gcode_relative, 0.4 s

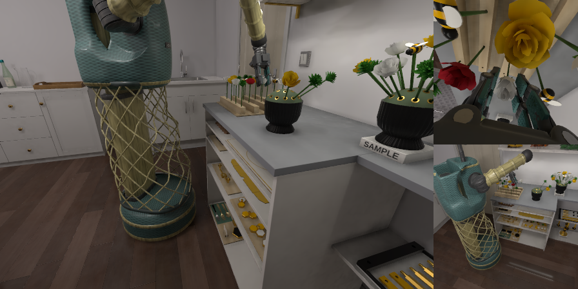R 721 38 1031, 19 -35 -92, 87 49 -1, 34. Base. Camera 734 -1091 1146, -22 89 -40, 97 23 -1

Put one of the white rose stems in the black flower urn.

G91 G1 X0.2 Y-0.1 Z13.0 A0.0 B0.0 C0.0 S32.3
